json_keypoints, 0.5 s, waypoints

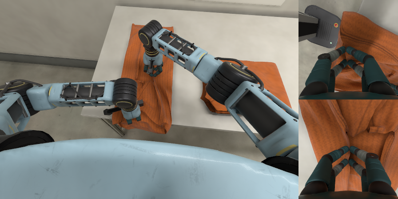R 517 23 827, 0 -8 -100, 2 100 -8, 0, tips 19 -6 132, 19 10 132, -19 7 133, -19 -7 132. L 284 95 827, 4 2 -100, 92 38 4, 0, tips 20 2 130, 19 -12 133, -19 -7 133, -19 6 131. Base. Head 6 66. Camera 113 7 1391, 40 4 -91, 10 -99 0
{"right": {"points": [516.8, 33.5, 946.2, 516.8, 13.4, 827.4, 517.1, 33.3, 825.7], "thumb": [19.0, -5.6, 132.1], "index": [18.6, 10.1, 132.3], "middle": [-18.6, 7.4, 132.9], "ring": [-18.6, -7.1, 132.5]}, "left": {"points": [280.2, 93.0, 947.3, 293.7, 99.0, 827.8, 275.2, 91.4, 827.0], "thumb": [19.6, 1.7, 130.2], "index": [18.6, -11.7, 133.2], "middle": [-18.6, -7.2, 132.7], "ring": [-18.6, 5.9, 130.8]}, "base": [0.0, 0.0, 0.000], "head": [0.101, 1.151]}

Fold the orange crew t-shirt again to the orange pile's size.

{"right": {"points": [516.5, 40.5, 946.6, 516.0, 5.1, 828.9, 516.9, 58.5, 825.0], "thumb": [19.0, -25.0, 131.1], "index": [18.6, 24.4, 131.1], "middle": [-18.6, 25.2, 130.8], "ring": [-18.6, -24.7, 131.0]}, "left": {"points": [270.6, 89.1, 946.6, 299.5, 101.4, 827.7, 250.2, 81.0, 825.6], "thumb": [18.2, 25.1, 131.2], "index": [18.6, -24.4, 131.0], "middle": [-18.6, -25.5, 130.8], "ring": [-18.6, 25.5, 130.9]}, "base": [0.1, 0.0, 0.000], "head": [0.101, 1.150]}
